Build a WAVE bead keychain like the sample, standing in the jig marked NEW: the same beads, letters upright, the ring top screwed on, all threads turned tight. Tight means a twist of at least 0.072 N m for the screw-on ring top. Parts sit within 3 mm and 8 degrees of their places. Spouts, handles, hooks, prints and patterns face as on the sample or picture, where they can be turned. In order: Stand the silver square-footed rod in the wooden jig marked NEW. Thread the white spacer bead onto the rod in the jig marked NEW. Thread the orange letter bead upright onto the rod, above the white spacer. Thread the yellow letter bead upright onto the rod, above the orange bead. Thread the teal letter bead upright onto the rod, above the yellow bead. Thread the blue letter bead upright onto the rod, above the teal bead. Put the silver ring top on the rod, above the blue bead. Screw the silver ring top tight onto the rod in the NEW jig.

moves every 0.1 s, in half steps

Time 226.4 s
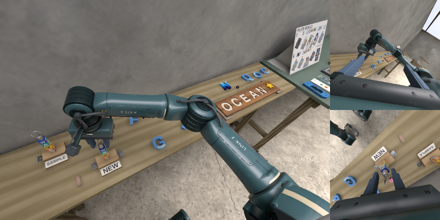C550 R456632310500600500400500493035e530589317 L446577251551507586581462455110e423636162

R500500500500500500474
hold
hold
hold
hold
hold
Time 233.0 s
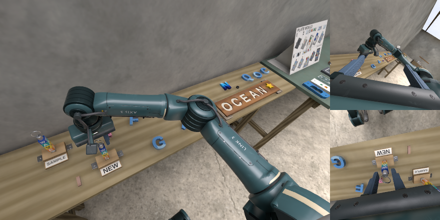C550 R456632310500600500417500444034e530588317 L446577251551507586581462455110e423636162

hold
R500500500500500500474
hold
hold
hold
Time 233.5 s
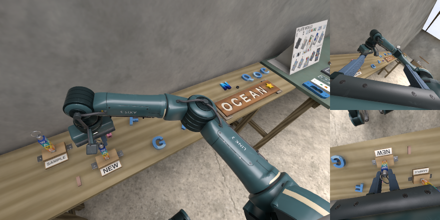C550 R456632310500600500417500444018e530588317 L446577251551507586581462455110e423636162

hold
hold
R500500500500526500500
R500500500500568500500
R500500500500600500500
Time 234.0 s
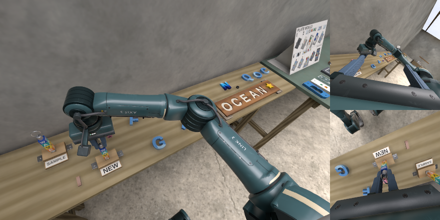C550 R456632310500600500404500472014e530588317 L446577251551507586581462455110e423636162

R500500500500612500500
R500500500499614502500
R500500500499614502500
R500500500499614502500
R500500500498616499500
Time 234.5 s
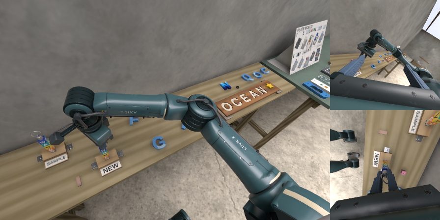C550 R456632310500600500425500567014e530588317 L446577251551507586581462455110e423636162

R500500500500616500500
R500500500499614502500
R500500500499614502500
R499500502499614502500
R498500499500614500500
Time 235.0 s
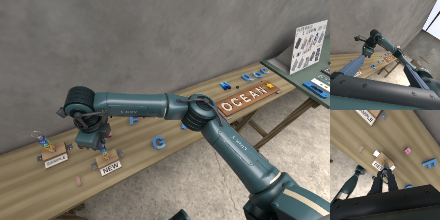C550 R456632310500600500518500598014e530588318 L446577251551507586581462455110e423636162

R498500499500614500500e501506498
R500500500500616500500
R500500500499616502500
R500500500499614502500
R500500500498614501500
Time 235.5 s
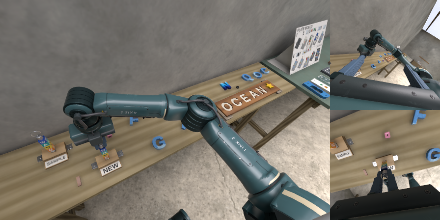C550 R456632310500600500593500536014e530588317 L446577251551507586581462455110e423636162

R500500500498614499500
R500500500498614499500
R500500500500614500500
R500500500500614500500
R500500500500614500500
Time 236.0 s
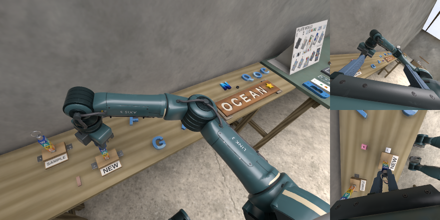C550 R456632310500600500579500439014e530588317 L446577251551507586581462455110e423636162

R500500500499616502500
R500500500499592502500
R500500500500546500500
R500500500500512500500
hold
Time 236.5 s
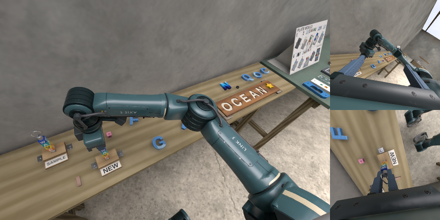C550 R456632310500600500539500408014e530588317 L446577251551507586581462455110e423636162

hold
R499500502500500500521
hold
hold
hold
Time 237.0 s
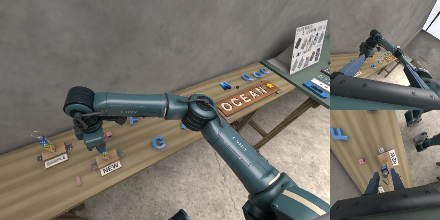C550 R456632310500600500539500408035e530588317 L446577251551507586581462455110e423636162

hold
hold
R501500498500476500500
R501500498500432500500
R500500500500398500500
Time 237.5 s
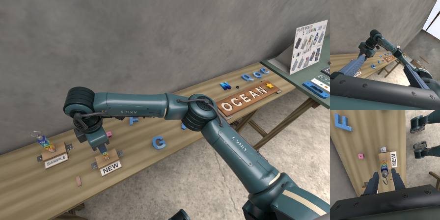C550 R456632310500600500565500424035e530588317 L446577251551507586581462455110e423636162

R499500502501386498500
R500500500502384499500
R500500500502382501500
R500500500500382500500
R500502500500384500500
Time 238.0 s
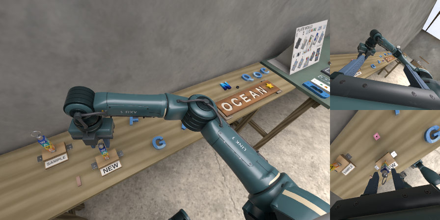C550 R456632310500600500600500508035e530588317 L446577251551507586581462455110e423636162

R501502498501384498500
R500500500502384501500
R500500500502384501500
R500500500500384500500
R500500500501384498500
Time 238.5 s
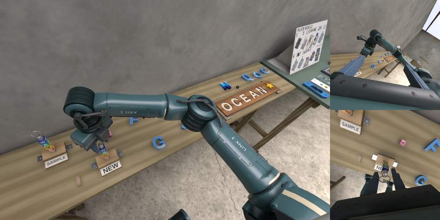C550 R456632310500600500535500594035e530588317 L446577251551507586581462455110e423636162

R500500500500384500500
R500500500502384501500
R500500500502384501500
R500500500502384501500
R500500500501384498500
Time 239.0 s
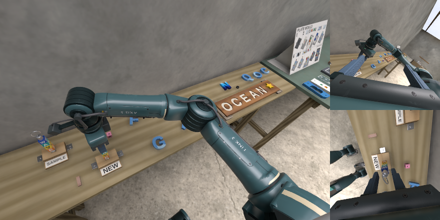C550 R456632310500600500437500578035e530589317 L446577251551507586581462455110e423636162

R500500500501384498500
R500500500500384500500
R500500500500384500500
R500500500500384500500
R500500500502382501500
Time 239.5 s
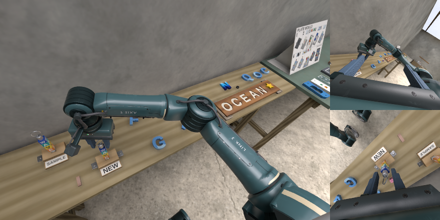C550 R456632310500600500401500485035e530589317 L446577251551507586581462455110e423636162

R500500500502384501500
R500500500502384499500
R500500500501384498500
R500500500501384498500
R500500500500384500500
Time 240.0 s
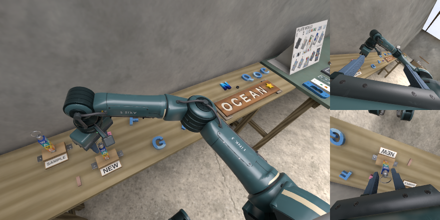C550 R456632310500600500453500412035e530589317 L446577251551507586581462455110e423636162

R500500500500408500500
R499500502500452500500
hold
hold
R500500500500500500474
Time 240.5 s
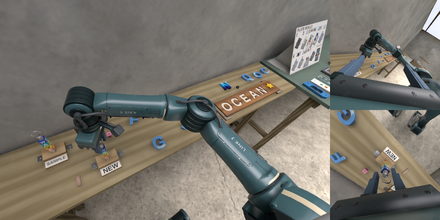C550 R456632310500600500493500400035e530589317 L446577251551507586581462455110e423636162

hold
hold
hold
hold
hold
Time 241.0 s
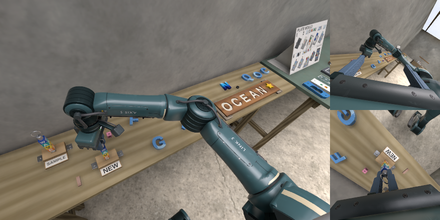C550 R456632310500600500493500400014e530589317 L446577251551507586581462455110e423636162

R500500500500526500500
R500500500500570500500
R501500498500602500500
R500500500500614500500
R500500500499616502500
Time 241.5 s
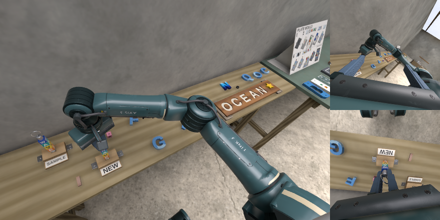C550 R456632310501600500429501430014e530589317 L446577251551507586581462455110e423636162

R500500500499616502500
R500500500499616502500
R498500499499616502500
R498500499499616502500
R498500499499616502500
